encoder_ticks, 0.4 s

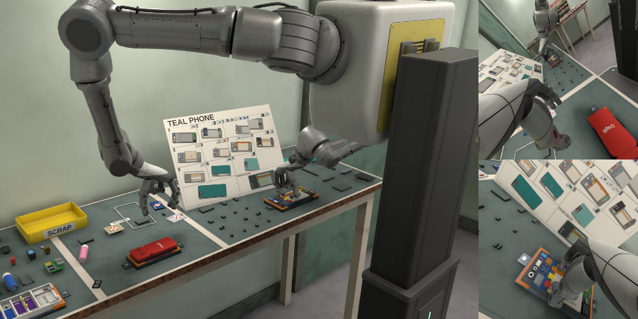R joints 20 42 -79 120 -1 -80 89, 401 -135 21, -16 1 -99, 99 -4 -16, 12, tips 16 30 122, 18 70 121, 7 47 80, -11 44 71. L joints 83 63 -146 102 25 24 23, 476 311 97, 0 0 -100, 3 100 0, 63, tips 12 -11 134, 25 -91 135, 6 -90 135, -11 -43 72. Torso joints 899. Base. Camera -518 901 697, 69 -62 -37, -66 -75 2
2280,2524,1153,3410,2035,1137,3065,12,16,30,122,18,70,121,7,47,80,-11,44,71,2989,2770,387,3211,2332,2318,2305,63,12,-11,134,25,-91,135,6,-90,135,-11,-43,72,899,0,0,2048

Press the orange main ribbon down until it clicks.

2272,2515,1151,3377,2030,1164,3067,14,17,29,122,18,73,125,7,47,80,-11,44,71,2990,2768,386,3208,2332,2321,2307,64,12,-11,134,25,-91,135,6,-91,135,-11,-43,72,898,0,0,2048
